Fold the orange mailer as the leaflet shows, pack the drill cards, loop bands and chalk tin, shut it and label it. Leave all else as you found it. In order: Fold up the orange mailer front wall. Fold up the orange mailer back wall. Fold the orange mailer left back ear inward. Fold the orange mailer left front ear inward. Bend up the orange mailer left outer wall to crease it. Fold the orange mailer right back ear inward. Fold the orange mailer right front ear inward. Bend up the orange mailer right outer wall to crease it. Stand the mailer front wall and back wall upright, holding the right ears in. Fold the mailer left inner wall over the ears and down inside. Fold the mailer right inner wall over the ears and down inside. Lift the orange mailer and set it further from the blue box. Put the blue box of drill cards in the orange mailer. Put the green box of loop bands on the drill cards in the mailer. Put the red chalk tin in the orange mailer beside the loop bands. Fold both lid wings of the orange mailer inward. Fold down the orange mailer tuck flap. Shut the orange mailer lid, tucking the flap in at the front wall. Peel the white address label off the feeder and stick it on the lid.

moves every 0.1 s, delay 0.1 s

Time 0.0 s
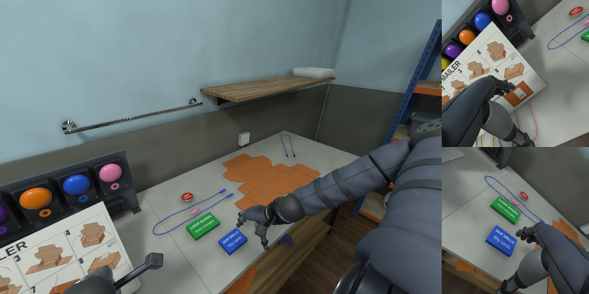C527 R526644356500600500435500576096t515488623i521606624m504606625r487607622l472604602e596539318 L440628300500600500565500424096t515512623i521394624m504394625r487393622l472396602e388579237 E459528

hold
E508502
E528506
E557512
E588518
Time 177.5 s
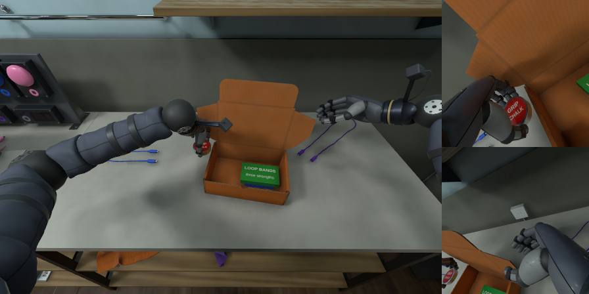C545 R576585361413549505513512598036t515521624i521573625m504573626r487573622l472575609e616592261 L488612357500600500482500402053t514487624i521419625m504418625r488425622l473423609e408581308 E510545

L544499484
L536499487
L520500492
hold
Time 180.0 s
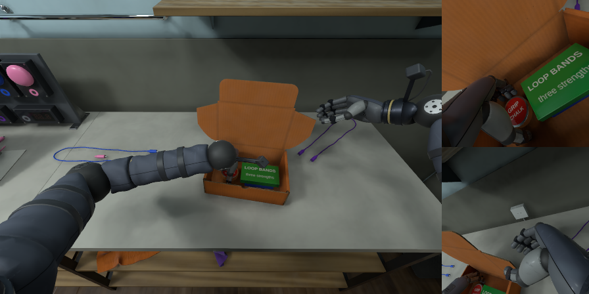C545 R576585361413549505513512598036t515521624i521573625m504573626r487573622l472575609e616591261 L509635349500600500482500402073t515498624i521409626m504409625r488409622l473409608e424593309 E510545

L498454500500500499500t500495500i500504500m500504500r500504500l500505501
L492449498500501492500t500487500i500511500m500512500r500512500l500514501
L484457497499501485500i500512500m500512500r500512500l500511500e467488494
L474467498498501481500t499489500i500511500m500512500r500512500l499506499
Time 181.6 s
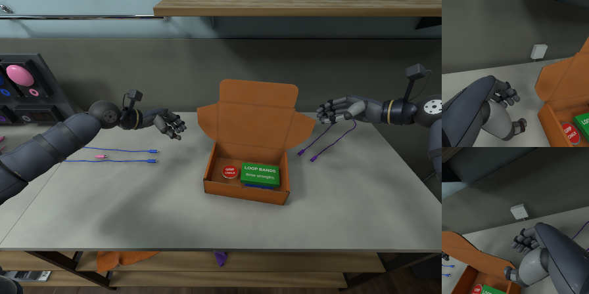C545 R576585361413549505513512598036t515521624i521573625m504573626r487573622l472575609e616592261 L466604371572569488485498401035t515478624i521428625m504427626r488427622l473425609e382580286 E510545

L518458518498501491500
L521460513498501490500
L520467508497502490500
L512488503494503493500
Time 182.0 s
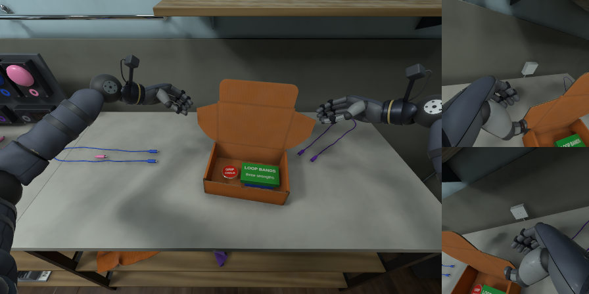C545 R576585361413549505513512598036t515521624i521573625m504573626r487573622l472575609e616592261 L474586379581557485484497401037t515479624i521428625m504427625r488427622l473425609e390580296 E510545

L503507501492503497500
L499512500494502499500
hold
hold
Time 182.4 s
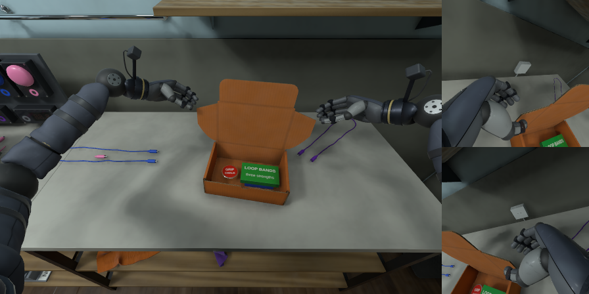C545 R576585361413549505513512598036t515521624i521573625m504573626r487573622l472575609e616591261 L477585379584550476479489403037t515479624i521428625m504427625r488427622l473425609e394581299 E510545

hold
R494504500t500502500i500499500m500499500r500498500l500498500 L505503498t500497500i500501500m500501500r500502500l500503500
R488507500t501509498i500496499m500497499r500495500l500495500 L511507496500499500500t500491498i500504499m500502499r500505500l500505500
R486509500500501499500t500501500i500499500m500499500 L514508496t500498500i500500501m500501500r500504500
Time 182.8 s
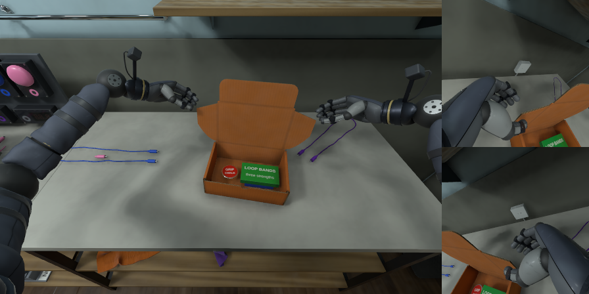C545 R575585361413549506513512598036t515522624i521572625m504572626r487573622l472575609e615592261 L477586379584550476479488403036t515479624i521428625m504427625r488427622l473426609e394582299 E510545

R486509500501502499500t500506499i500497500m500498499r500495500l500495500 L514507496t500494499i500503500m500502500r500504500l500504500
R486508500t500499501i500499501m500497500 L514507495t500500501i500501501m500502501r500503500
R487508500500501500500t500502500i500496500m500495500 L513508495501500500500t500498500i500505500m500505500
R492505500t500498501i500499500m500499501 L507505497t500501500i500501500m500501500e499499500
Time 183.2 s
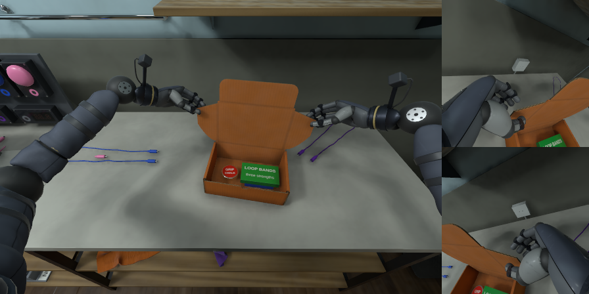C545 R569589361413550507515511598028t515527623i521569625m504570625r487567622l472569609e614595260 L483588378584549477480489403028t515473624i521430625m504429625r488432622l473431609e396584299 E510545

Rt501508499i500495499m500499500 L502501499t500491498i500506498m500503499e498497500
R500499500t500501500i500498500m500498500 Lt500499500i500502500m500502500
Rt500504499i500497499m500497499r500495500l500495500 Lt500496500i500503500m500502500r500504500l500505500
Rt499500501i500499501m500497500r500497500l500496500 Lt500501501i500500501m500502500l500504500
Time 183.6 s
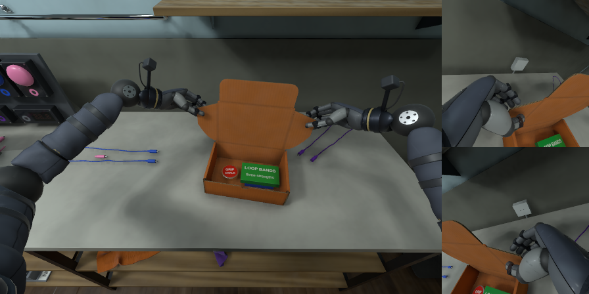C545 R567590362414550508515511598020t516531624i521565625m504567625r487566622l472568609e614596260 L485590376584550477480489403019t515468623i521436625m504433625r488434622l473431609e395583299 E510545

Rt500502501i500497501m500495501r500495500l500494500 Lt500498501i500504500m500505500r500505500l500505500
Rt500502501i500497501m500496501r500495500l500494500 Lt500498501i500505500r500505500l500506500
Rt500505500i500494500m500495500r500495500l500494500 Lt500496500i500505500m500505500r500505500
Rt500505500i500493500m500494500r500495500l500494500 Lt500495500i500505500m500505500r500505500l500506500
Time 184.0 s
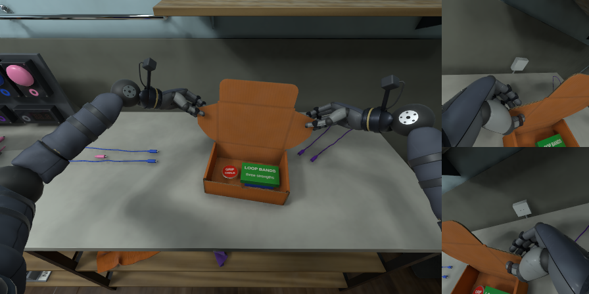C545 R567590362414550508515511598015t515532625i521562626m504562626r487560622l472561610e614596260 L485590376584550477480489403014t515468625i521439625m504438625r488440622l473438610e395583299 E510545

Rt500505500i500493500m500494500r500495500l500494500 Lt500495500i500505500m500505500r500505500l500506500
Rt500505500i500493500m500494500r500495500 Lt500495500i500506500m500505500r500505500l500506500
Rt500505499i500494499m500494499r500496500 L500500500t500495500i500506500m500505500r500505500
Rt500502499i500496499m500498499r500499500l500497500 Lt500498500m500505500r500501500
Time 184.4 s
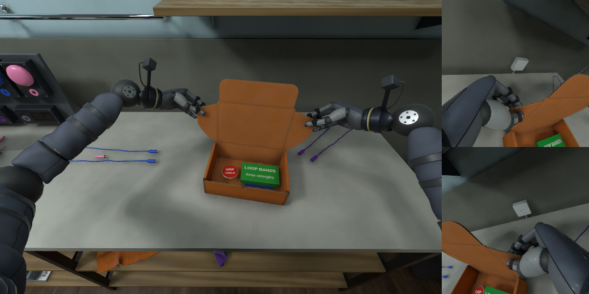C545 R567590362414550508515511598002t515537625i521555626m504555626r487554622l472554610e614596260 L485590376584550477480489403003t515462625i521445626m504444625r488446622l473446610e395583299 E510545

Rt501511496i499494497m500498498r500498499l500496500 Lt500494498i500504498m500501499r500502499l500503500
Rt502520492i499490496m501496497r501497499 Lt501485494i499507497m500502498r500503499
Rt503524490i499488495m501495497r501496498 Lt502477490i499510495m500504497r500503498
Lt502476490i499512495r501504498
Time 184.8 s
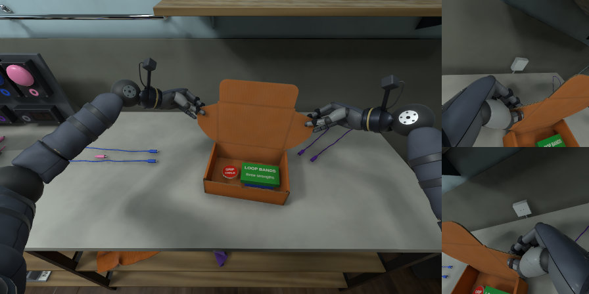C545 R566590362414550508515511598000t515539624i521552626m504553625r487553622l472550610e614596260 L485590377584549477480489403000t515461625i521447626m504446625r487447622l472449610e396583299 E510545

Rt502522491 Li499513495m500505498
Rm500495498 Lt502478491
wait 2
R499500493501507500500 L499500493501493500500
R497500487503514499500 L498500487502486500500
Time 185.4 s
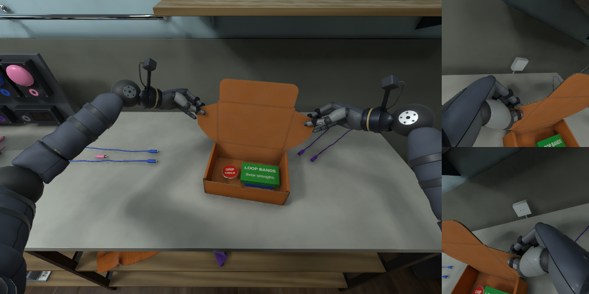C545 R566590362414550508515511598000t516540624i522552626m504553625r488552622l472549610e614596260 L485590377584550477480489403000t515460624i521447626m504447625r488447622l473450610e395583299 E510545

R495499482503516498500 L498500482503484500500
R495500483502516499500 L499500482503484500500
R494500486502516500500 L501501484502484500500
R493500487502515500500 L502501486501484500500
